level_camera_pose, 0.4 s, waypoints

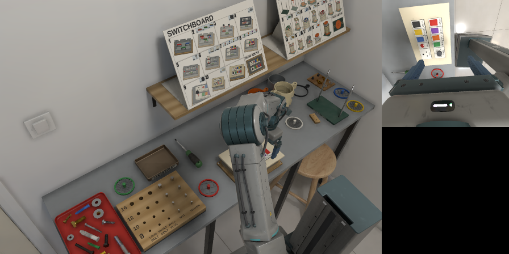R 279 969 790, 1 100 0, 59 0 -81, 110. Base. Camera 1182, 0 74 68, 100 0 0
R570742448501600500559500419110 B500500500

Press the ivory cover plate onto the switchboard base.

done
